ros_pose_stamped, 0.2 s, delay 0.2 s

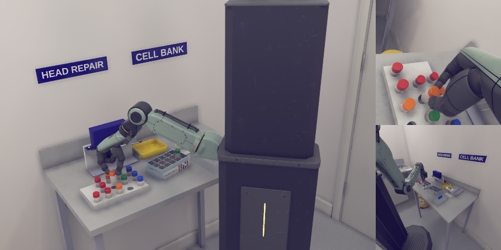R 86 567 93, 0 0 -100, 3 100 0, 8, tips 20 36 148, 21 75 149, 8 51 86, -14 48 76. Base. Camera -1081 -27 821, 89 23 -40, 23 -97 -4
pose: {position: {x: 0.0861, y: 0.5672, z: 0.0934}, orientation: {x: -0.013, y: -1.000, z: 0.000, w: 0.000}}
gripper: {position: 0.0075}
thumb: {thumb_x: 0.0195, thumb_y: 0.0364, thumb_z: 0.1481}
index: {index_x: 0.0210, index_y: 0.0746, index_z: 0.1493}
middle: {middle_x: 0.0080, middle_y: 0.0515, middle_z: 0.0855}
ring: {ring_x: -0.0135, ring_y: 0.0484, ring_z: 0.0757}
base: {forward: 0.0000, left: 0.0000, turn_left: 0.000}

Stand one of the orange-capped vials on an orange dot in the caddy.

pose: {position: {x: 0.1145, y: 0.5430, z: 0.1312}, orientation: {x: -0.094, y: -0.996, z: 0.002, w: 0.001}}
gripper: {position: 0.0000}
thumb: {thumb_x: 0.0205, thumb_y: 0.0426, thumb_z: 0.1471}
index: {index_x: 0.0220, index_y: 0.0686, index_z: 0.1483}
middle: {middle_x: 0.0081, middle_y: 0.0517, middle_z: 0.0800}
ring: {ring_x: -0.0135, ring_y: 0.0494, ring_z: 0.0714}
base: {forward: 0.0003, left: 0.0000, turn_left: 0.000}
